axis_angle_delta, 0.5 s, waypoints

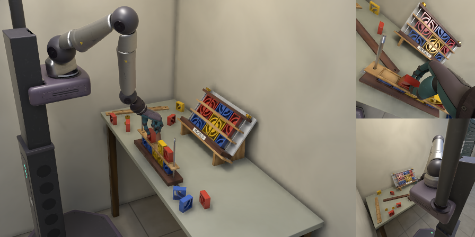R 382 -191 137, 1 -1 -100, 99 -15 1, 18, tips 16 30 124, 24 62 125, 7 64 125, -10 43 56, -22 41 51. Base. Camera -373 -1467 960, 51 73 -45, 83 -56 4

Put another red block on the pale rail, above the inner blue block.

position: 0.1 0.0 -0.4; rotation: -0.22 0.93 0.30 0.2; gripper: 2.8; thumb: 0.0 -0.6 0.0; index: 0.0 0.6 0.0; middle: 0.0 0.6 0.0; ring: 0.0 -0.1 0.0; little: 0.0 0.0 0.0
